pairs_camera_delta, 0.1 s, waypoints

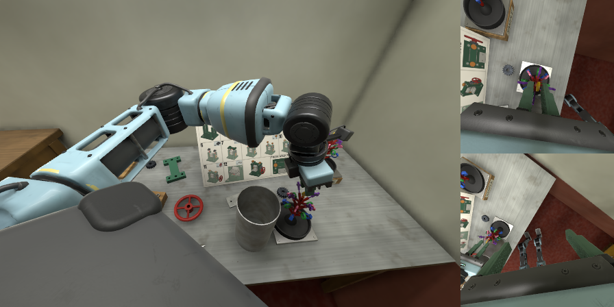R 447 33 178, -2 77 64, 76 43 -49, 110. L 199 88 397, 32 70 64, 8 66 -75, 16. Base. Head 36 41. Camera 522, 0 -75 -66

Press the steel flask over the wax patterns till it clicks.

R: position x=-22 y=+6 z=+5 rotation rx=-1.8 ry=+3.6 rz=+5.7 | L: position x=+0 y=-15 z=-14 rotation rx=-0.4 ry=-0.2 rz=+0.1 | base forward=+0 left=+0 turn_left=+0.0 | head pan=-0.4 tilt=-0.2
